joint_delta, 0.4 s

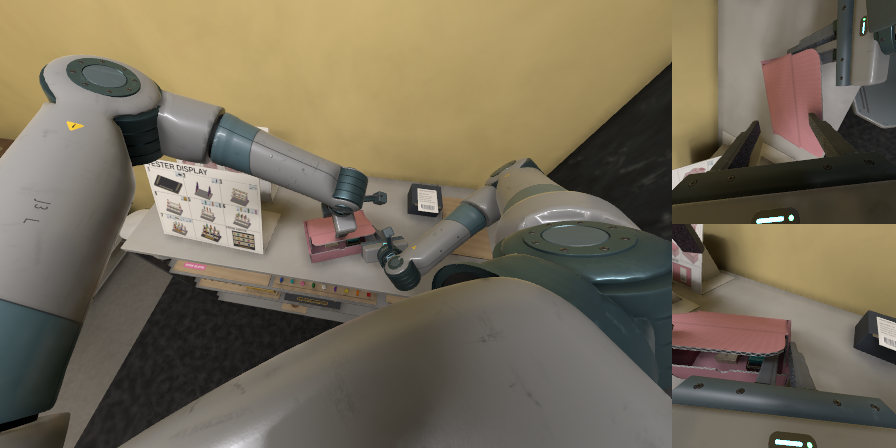R joints 46 55 -117 134 -28 -96 120, 431 -313 973, 81 -18 -56, -24 -97 -4, 17. L joints 97 -15 -116 106 66 -70 27, 457 -196 1084, 37 -8 -93, -91 19 -37, 90. Torso joints 935. Base. Head -26 57. Camera 117 -33 1649, 48 -23 -84, -44 -90 0

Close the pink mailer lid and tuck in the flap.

R480503495544473456483500 L500498498498501499495500
